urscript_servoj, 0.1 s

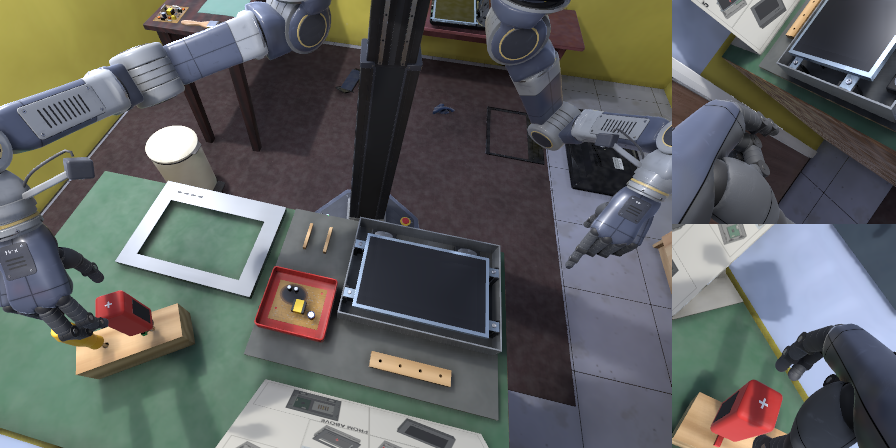R joints 52 88 -59 40 88 -79 -37, 628 -452 1092, -1 4 -100, 92 38 0, 60, tips 15 9 125, 24 85 126, 7 84 125, -10 40 66, -21 39 60. L joints 84 44 -50 101 69 -98 -40, 404 390 975, 0 0 -100, -83 56 0, 72, tips 15 13 123, 15 -106 124, 6 -44 75, -10 -40 66, -21 -39 60. Torso joints 601. Base. Camera 760 -86 1576, -52 -3 -86, -8 100 1
servoj([0.9044, 1.5298, -1.0358, 0.7059, 1.5444, -1.3768, -0.6371]) # right
rq_move(95) # right
set_thumb([0.015, 0.009, 0.125]) # right
set_index([0.024, 0.085, 0.126]) # right
set_middle([0.007, 0.084, 0.125]) # right
set_ring([-0.010, 0.040, 0.066]) # right
set_little([-0.021, 0.039, 0.060]) # right
servoj([1.4674, 0.7627, -0.8763, 1.7664, 1.1971, -1.7175, -0.6964]) # left
rq_move(63) # left
set_thumb([0.015, 0.013, 0.123]) # left
set_index([0.015, -0.106, 0.124]) # left
set_middle([0.006, -0.044, 0.075]) # left
set_ring([-0.010, -0.040, 0.066]) # left
set_little([-0.021, -0.039, 0.060]) # left
set_torso([0.601])
set_base([0.000, 0.000, 0.0000])

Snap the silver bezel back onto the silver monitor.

servoj([0.9040, 1.5350, -1.0333, 0.7032, 1.5448, -1.3828, -0.6361]) # right
rq_move(94) # right
set_middle([0.007, 0.084, 0.126]) # right
set_middle([0.005, -0.044, 0.074]) # left
set_ring([-0.010, -0.041, 0.065]) # left
set_base([0.000, 0.000, 0.0001])
